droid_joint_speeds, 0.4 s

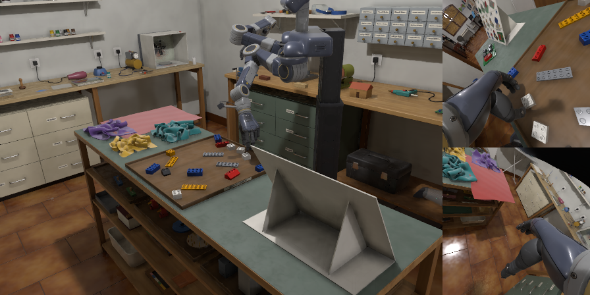R joints 16 112 76 101 -79 -116 -110, 302 -500 310, 0 0 -100, 100 0 0, 96, tips 15 -12 123, 21 106 124, 4 106 125, -13 107 122, -28 104 102. L joints -50 93 117 123 -113 -41 63, 281 349 72, 0 0 -100, 43 -91 0, 43, tips 15 -18 124, 24 -75 125, 6 -75 125, -10 -40 66, -21 -39 59. Torso joints 613. Base. Camera 171 1853 707, 14 -91 -39, -99 -13 -5

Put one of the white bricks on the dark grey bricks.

[0.00, 0.00, 0.00, 0.00, 0.00, 0.00, 0.00, 0.00, 0.000, 0.000, 0.000, 0.000, 0.000, 0.000, 0.000, 0.000, 0.000, 0.000, 0.000, 0.000, 0.000, 0.000, 0.000, -0.01, 0.01, 0.01, 0.00, -0.02, 0.00, 0.02, 0.56, 0.000, 0.000, 0.000, 0.000, 0.000, 0.000, 0.000, 0.000, 0.000, 0.000, 0.000, 0.000, 0.000, 0.000, 0.000, 0.000, 0.000, 0.000, 0.000]
